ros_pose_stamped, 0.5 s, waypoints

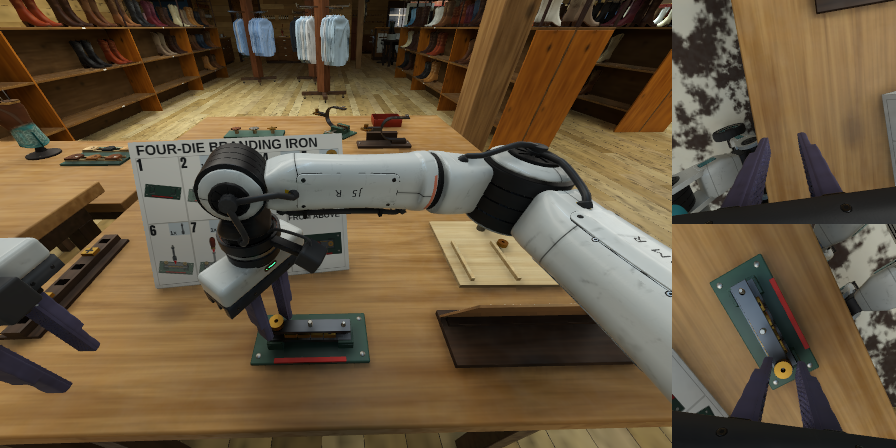R 379 53 62, 0 0 -100, -72 70 1, 32. L 340 310 98, 0 0 -100, 99 -13 0, 38. Base. Head -9 39. Camera 155 -13 440, 77 -12 -63, -15 -99 0
right_pose: {position: {x: 0.3791, y: 0.0527, z: 0.0622}, orientation: {x: 0.390, y: -0.921, z: -0.003, w: 0.001}}
right_gripper: {position: 0.0323}
left_pose: {position: {x: 0.3400, y: 0.3099, z: 0.0978}, orientation: {x: 0.753, y: 0.658, z: 0.001, w: 0.001}}
left_gripper: {position: 0.0381}
base: {forward: 0.0000, left: 0.0000, turn_left: 0.000}
head: {pan: -0.155, tilt: 0.680}

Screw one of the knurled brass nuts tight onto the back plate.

right_pose: {position: {x: 0.3791, y: 0.0527, z: 0.0621}, orientation: {x: 0.572, y: -0.820, z: -0.003, w: 0.002}}
right_gripper: {position: 0.0113}
left_pose: {position: {x: 0.3402, y: 0.3098, z: 0.0975}, orientation: {x: 0.753, y: 0.658, z: 0.001, w: 0.001}}
base: {forward: 0.0001, left: -0.0001, turn_left: 0.000}
